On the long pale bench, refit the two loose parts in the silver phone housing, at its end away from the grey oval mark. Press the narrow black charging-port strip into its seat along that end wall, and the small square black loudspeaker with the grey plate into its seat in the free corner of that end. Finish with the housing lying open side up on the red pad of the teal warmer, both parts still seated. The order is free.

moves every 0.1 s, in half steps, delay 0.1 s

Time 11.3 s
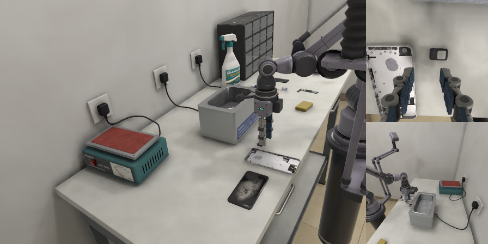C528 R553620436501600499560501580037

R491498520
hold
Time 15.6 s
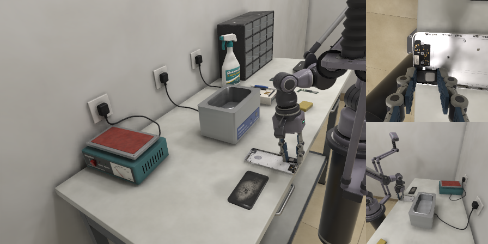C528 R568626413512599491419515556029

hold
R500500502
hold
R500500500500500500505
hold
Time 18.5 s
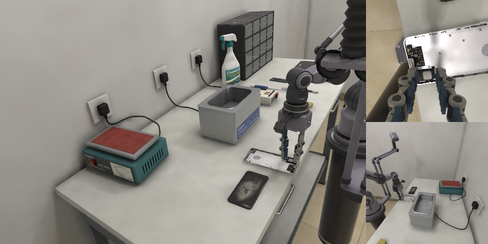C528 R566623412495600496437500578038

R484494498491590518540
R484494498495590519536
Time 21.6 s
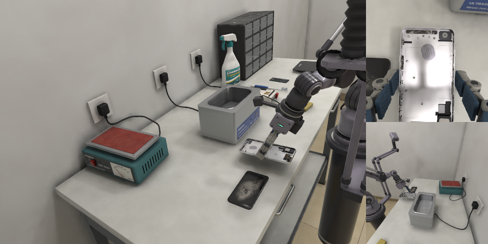C528 R548616417465591524556500583077

R418434514
R403432517
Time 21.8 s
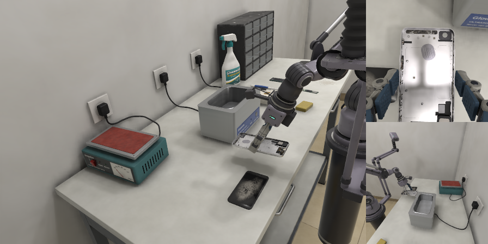C528 R542610418465591523556500583077

R394436518500498502500
R388446519
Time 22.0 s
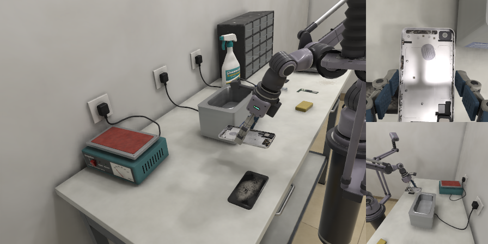C528 R531602420466591523556500583077

R382456519501498502500
R379470521
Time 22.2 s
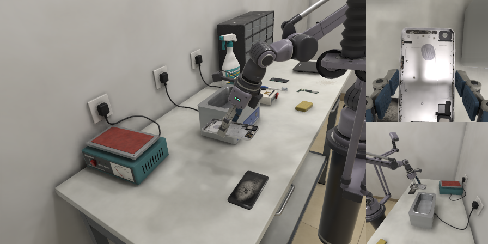C528 R519596422465591523555500583077

R375484522
R375492522500498502500
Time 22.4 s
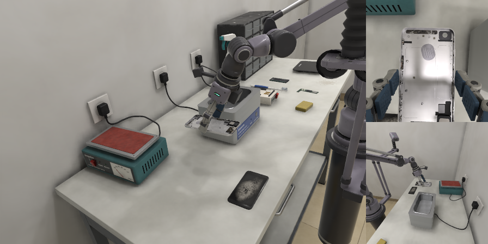C528 R506593424465591523555500584077

R375498520
R375502520502498500500
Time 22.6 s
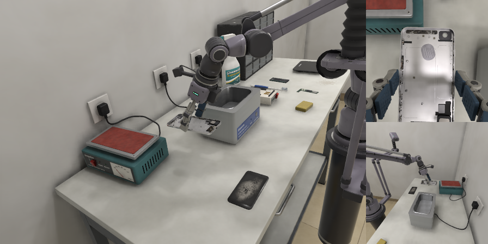C528 R492592426465591523554500584077

R375504522502496500500
R374506524
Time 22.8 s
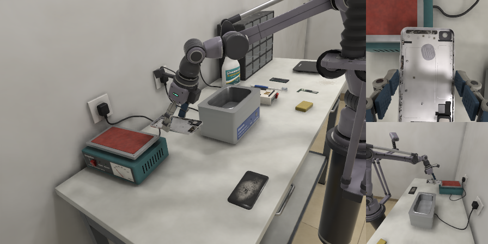C528 R479592429465591523554500584077

R375506522
R381512521500498502500
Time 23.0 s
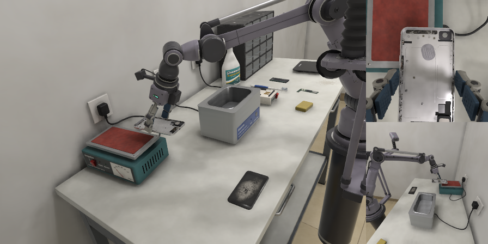C528 R465593431465591522553499585077

R395522517
R417526512
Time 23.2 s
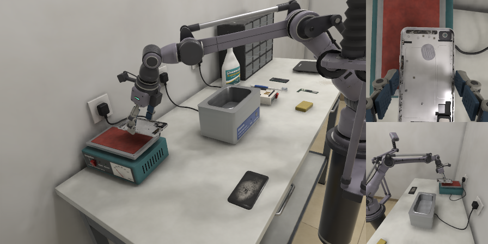C528 R452594433465591522552499585077

R445528505
R473522501
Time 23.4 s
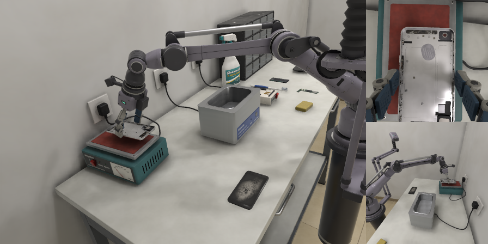C528 R443597435465591522552500585077

R490510499
hold
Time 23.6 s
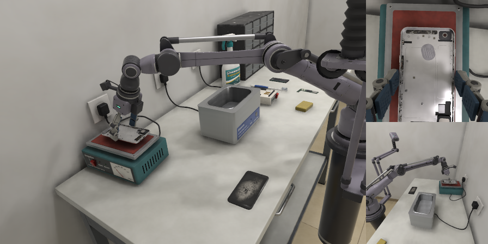C528 R439599435464591522552500585077

hold
hold
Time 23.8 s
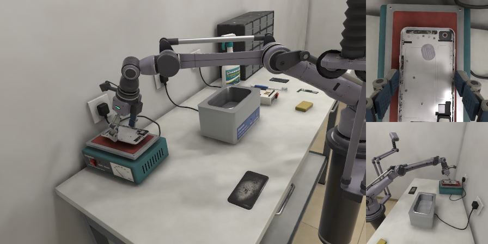C528 R439599435464591522552500585077

R498504500
R496508501
R495508503500500502500
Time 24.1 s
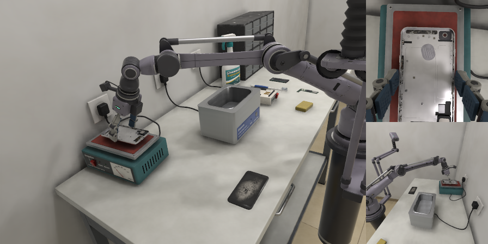C528 R439600435464591522552500585077

R495508505
R497510505
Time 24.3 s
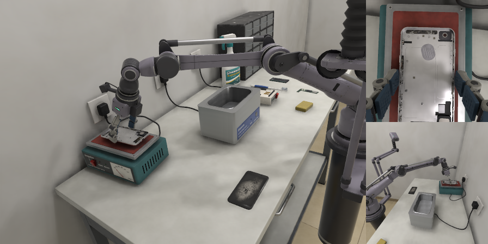C528 R438601435464591522552500585077

R497510503
R498510501
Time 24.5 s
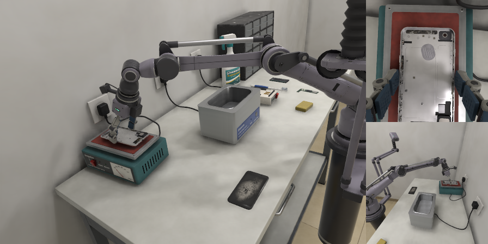C528 R438602436463590522552501585077

R498508500
R500506500
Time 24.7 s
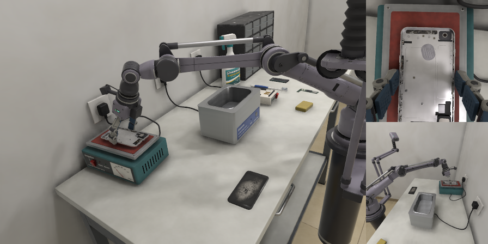C528 R438603436463590522552501585077

R500506500
R500504500
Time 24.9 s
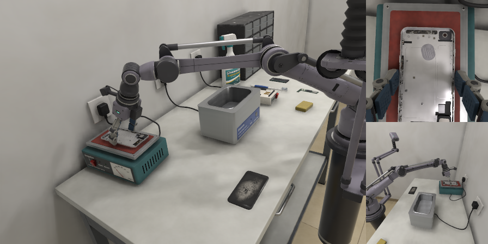C528 R437604436463590522552501585077

R500500500
hold
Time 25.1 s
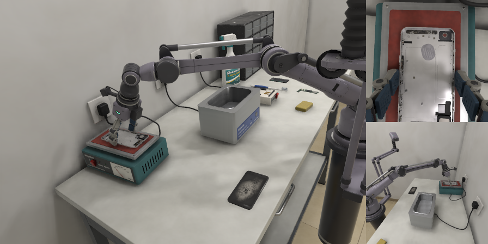C528 R437604436463590522552500585077

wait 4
R500500500500500500517
hold
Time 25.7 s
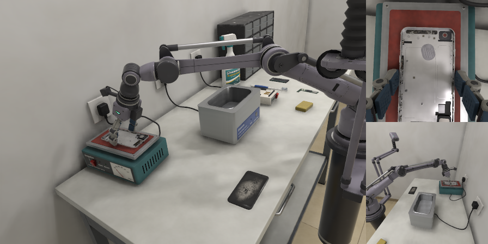C528 R437604436463590522552501585077

hold
hold
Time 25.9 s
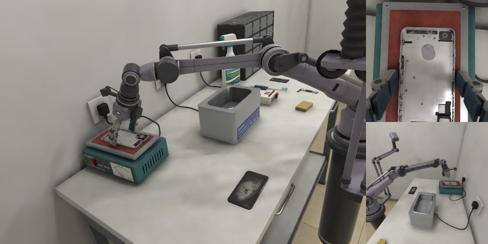C528 R437604436463590522552501585087

R500500500500500500506
R505490497
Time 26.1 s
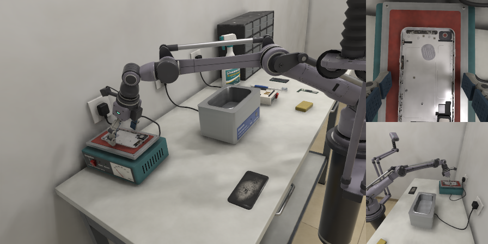C528 R437604436463590522552501585094

R514472493
R533458492
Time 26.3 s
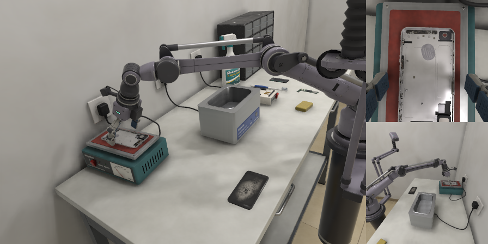C528 R438603436463590522552501585100

R555452493
R571448495
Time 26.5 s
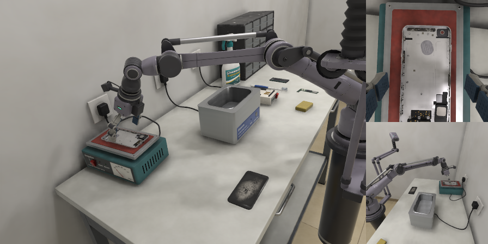C528 R441599435463590522552501585100

R583444496
R575454496
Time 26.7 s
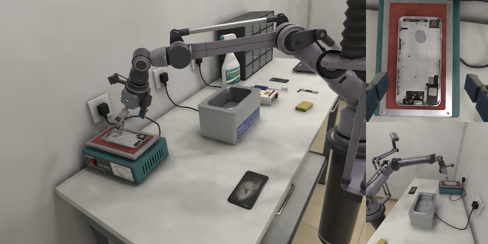C528 R449593435463590522552501585100

R552468497
R527482499
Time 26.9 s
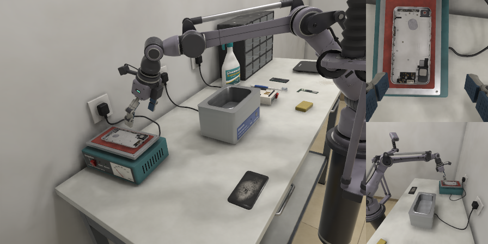C528 R457588434463590522552501585100

R510492501
hold
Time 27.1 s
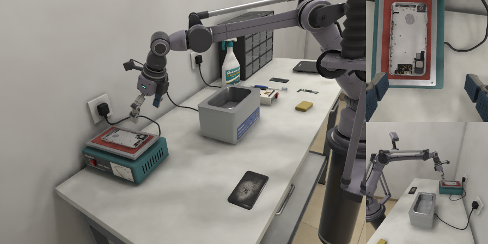C528 R461585434463590522552501585100

hold
hold
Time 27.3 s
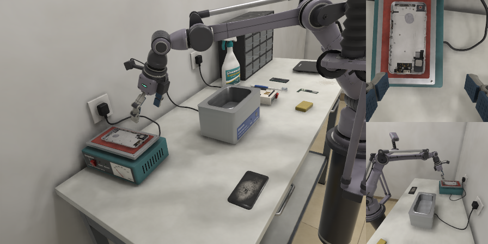C528 R461585434463590522552501585100

hold
hold
